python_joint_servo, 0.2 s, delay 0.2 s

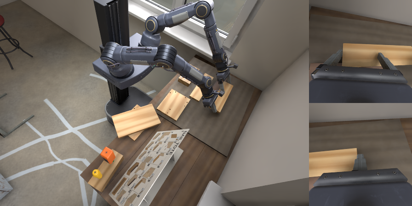R joints -19 72 5 66 99 -32 -103, 701 31 69, 64 1 -77, 5 -100 2, 0. L joints -1 52 -17 85 -103 -8 95, 678 257 78, 65 -11 -76, -3 -99 12, 110. Torso joints 588. Base. Camera 653 -681 970, -26 47 -84, 79 60 9
right.servo_j([-0.334, 1.252, 0.090, 1.146, 1.730, -0.554, -1.792])
right.gripper.move(0.000)
left.servo_j([-0.011, 0.911, -0.303, 1.485, -1.797, -0.141, 1.653])
left.gripper.move(0.110)
torso.move(0.588)
base.move(0.000, 0.000, 0.000)

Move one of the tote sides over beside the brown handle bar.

right.servo_j([-0.488, 1.288, 0.082, 1.182, 1.703, -0.614, -1.613])
left.servo_j([0.235, 0.799, -0.135, 1.601, -1.737, -0.173, 1.373])
base.move(0.000, 0.000, 0.001)
